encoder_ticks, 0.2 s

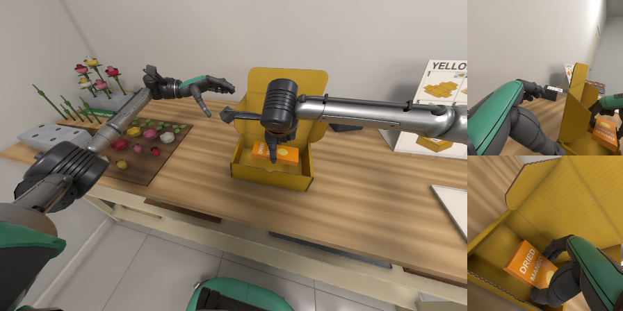R joints 102 24 -92 109 55 -93 83, 492 -6 950, -1 -15 -99, 100 -3 -1, 53, tips 16 11 124, 23 78 125, 6 78 125, -10 42 56, -22 42 51. L joints 65 42 -38 59 133 -74 -28, 607 192 1028, -25 -83 -50, -76 49 -43, 96, tips 15 12 123, 21 -106 124, 4 -106 126, -13 -107 122, -28 -103 103. Torso joints 224. Base. Camera 147 22 1275, 66 19 -72, 24 -97 -4
3203,2321,999,3290,2677,985,2996,53,16,11,124,23,78,125,6,78,125,-10,42,56,-22,42,51,2789,2522,1615,2719,3565,1211,1725,96,15,12,123,21,-106,124,4,-106,126,-13,-107,122,-28,-103,103,224,0,0,2048

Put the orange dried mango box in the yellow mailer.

3155,2308,984,3241,2625,1029,2980,38,16,24,123,23,72,124,6,71,124,-10,42,56,-22,42,51,2789,2523,1616,2722,3565,1212,1726,96,15,13,123,21,-106,125,4,-106,126,-13,-107,121,-28,-104,102,224,0,0,2048
